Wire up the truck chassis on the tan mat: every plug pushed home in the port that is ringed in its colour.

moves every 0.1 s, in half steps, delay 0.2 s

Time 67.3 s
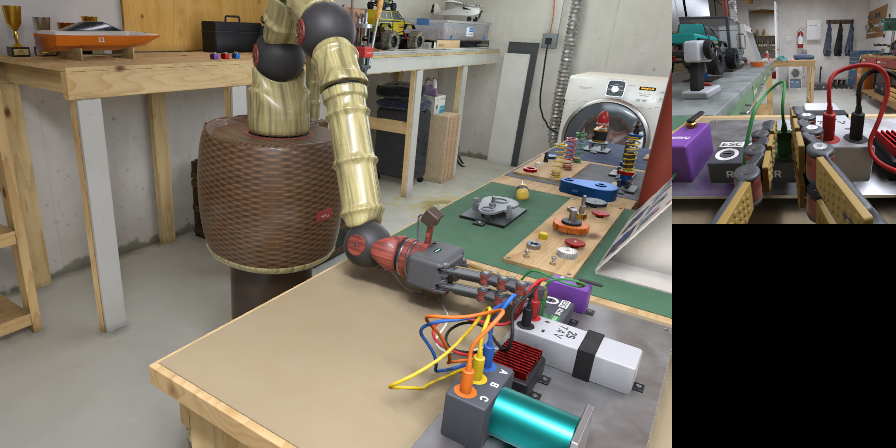C520 R570589422581501441441498419013e492503519

R498506506503500503500
R499498504504500501500
R499498504502500501500
R499498504
hold
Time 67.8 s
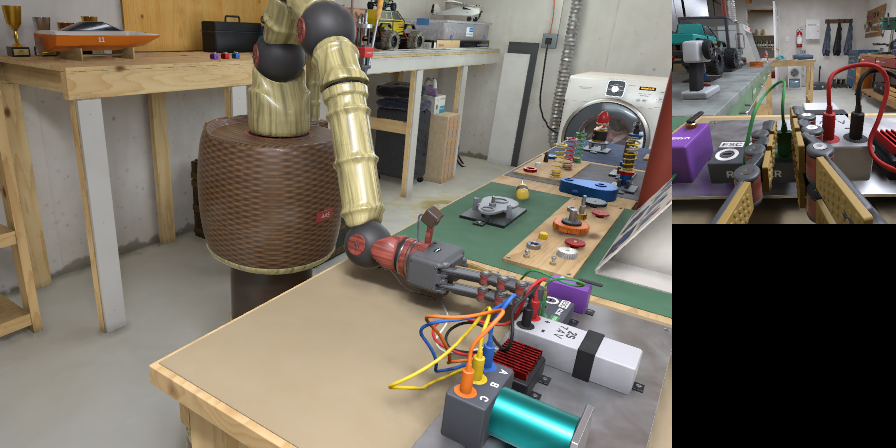C520 R570589422581501441441498419013e492502520

hold
R499498504500500500510
R499498504500500500508
hold
hold
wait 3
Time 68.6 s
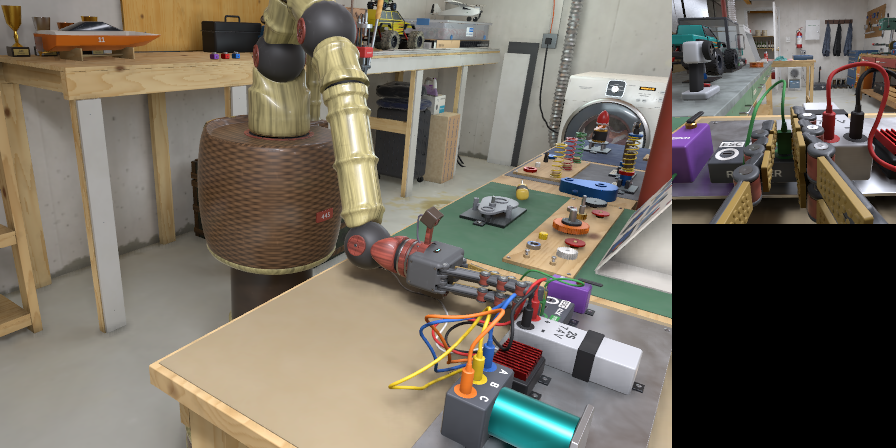C520 R570589422581501441441498419016e492502520

hold
R491494508505500506500
R477492520511500514500
R457484540520502523500
R439484559532502532500
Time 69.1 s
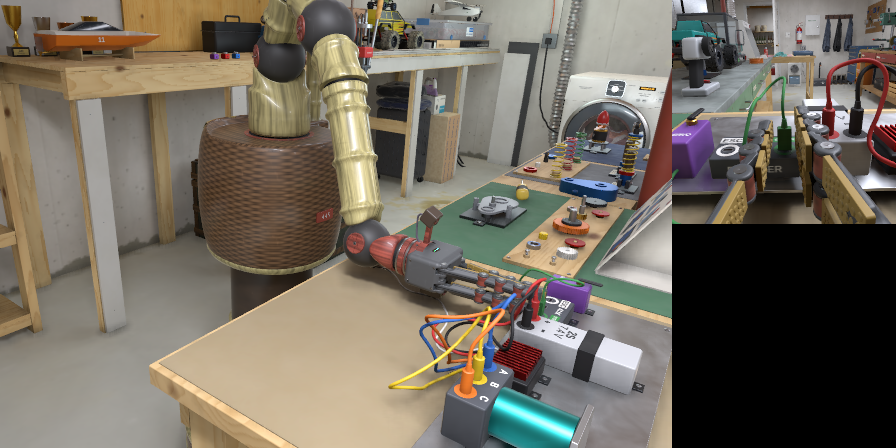C520 R569589423581504441441499419021e492501520

R426482574539500537500
R421484583546496536500
R422486588548494535500
R422488588551492534500
R427492587549488533500
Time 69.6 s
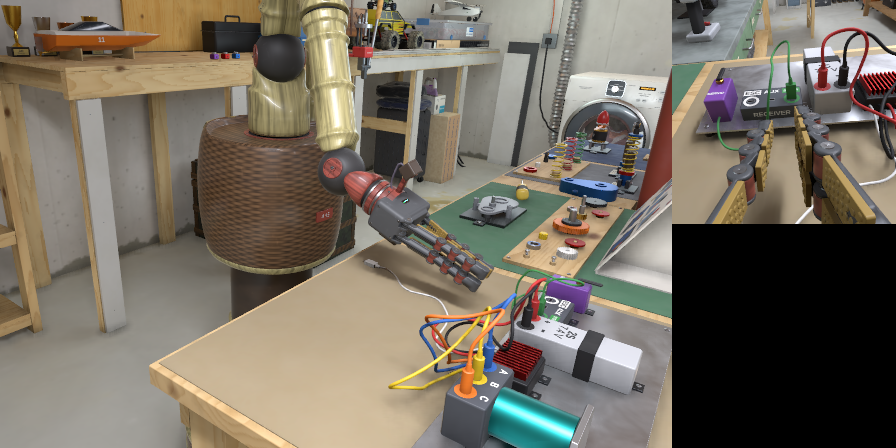C520 R554587437575539447440505420021e484472531

R432494582547486531500
R438496578545486530500
R444498571541488531500
R449502568539488532500
R454506566535488537500
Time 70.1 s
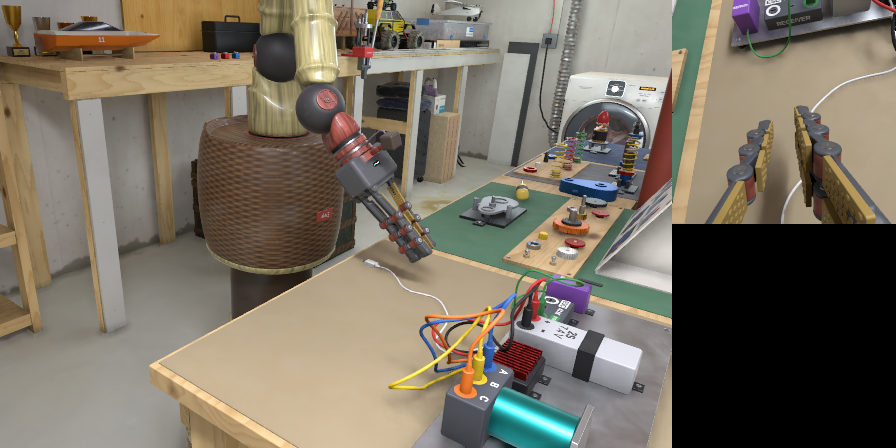C520 R536585458563574476444522420021e478448534

R458512558531490543500
R465514548524494547500
R472518538517500549500
R479518527509504548500
R487516517502508544500
